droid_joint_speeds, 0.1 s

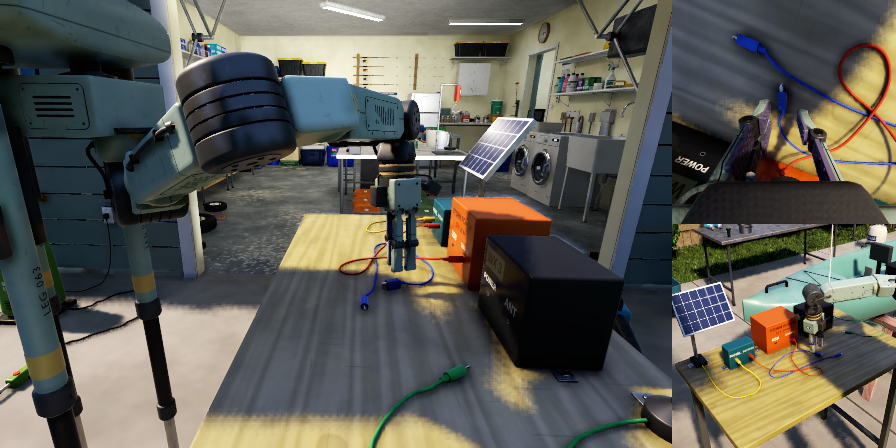R joints 51 110 -84 116 -76 92 45, 661 36 857, 5 -13 -99, -33 93 -14, 33. Torso joints 567. Base. Camera 575 -605 1118, -4 95 -29, 100 5 1

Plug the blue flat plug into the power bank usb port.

[-0.44, 0.21, -0.41, 0.20, -0.40, 0.15, 0.41, 0.83, 0.001, 0.000, 0.000, 0.00]
